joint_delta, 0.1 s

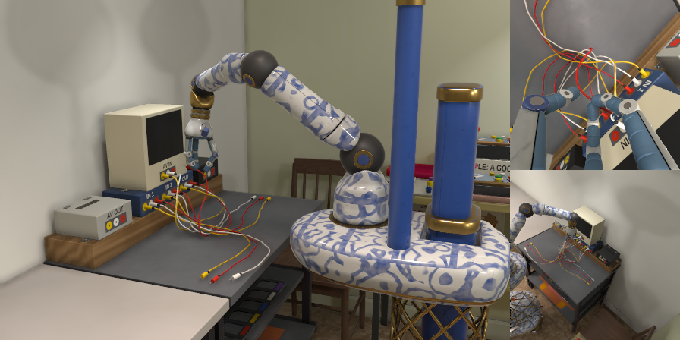R joints -16 47 -53 77 47 77 -51, 598 -99 207, 7 16 -98, 98 17 9, 15, tips 0 -34 147, 6 -1 144, -7 0 143. Torso joints 542. Base. Camera -211 1329 608, 38 -89 -25, -92 -39 -2

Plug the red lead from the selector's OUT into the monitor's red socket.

R562549497440536519517498t500500500i489499495m511498494 B500500500
